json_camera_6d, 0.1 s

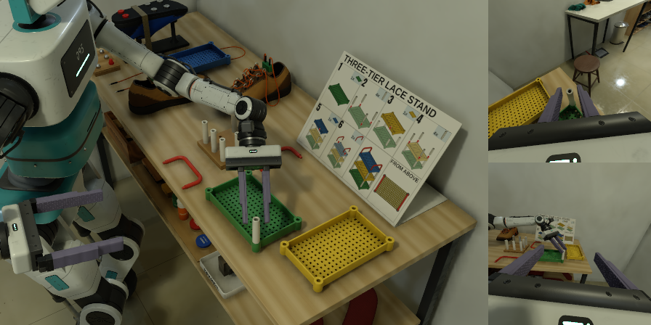R -253 104 961, 88 -16 44, 45 56 -69, 128. L 27 127 1197, 5 97 -23, -100 4 -3, 38. Camera 979, -1 -77 -64
{"right": {"position": [-0.253, 0.104, 0.961], "rotation": [0.132, -0.810, -0.572, 0.447, 0.564, -0.695], "gripper": 0.128}, "left": {"position": [0.027, 0.127, 1.197], "rotation": [0.017, -0.227, -0.974, -0.999, 0.040, -0.027], "gripper": 0.038}}

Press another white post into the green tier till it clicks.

{"right": {"position": [-0.253, 0.104, 0.961], "rotation": [0.132, -0.810, -0.572, 0.446, 0.564, -0.695], "gripper": 0.128}, "left": {"position": [0.028, 0.091, 1.179], "rotation": [0.017, -0.228, -0.973, -0.999, 0.039, -0.026], "gripper": 0.038}}
